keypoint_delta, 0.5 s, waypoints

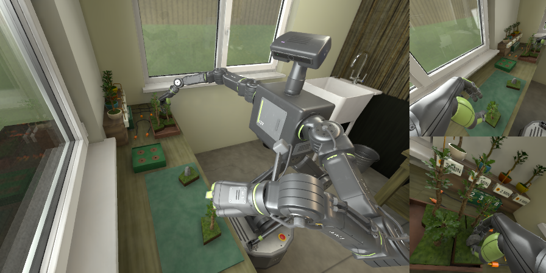R -271 621 1200, -3 99 -16, -100 -4 -7, 13, tips 14 32 124, 25 60 125, 6 60 124, -10 43 56, -22 42 51. L 72 414 310, 4 88 47, 99 3 -15, 27, tips 15 -26 124, 24 -67 125, 6 -68 125, -10 -40 66, -21 -39 60. Base. Camera 707, 2 58 82, 100 -3 0

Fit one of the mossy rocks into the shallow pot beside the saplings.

R503519500484501503510501505t505524491i496481491m500492496r500499500l501499501 L500500500505500499496500500t501500500i500499500m500500500r500500499l500500500 B500500500
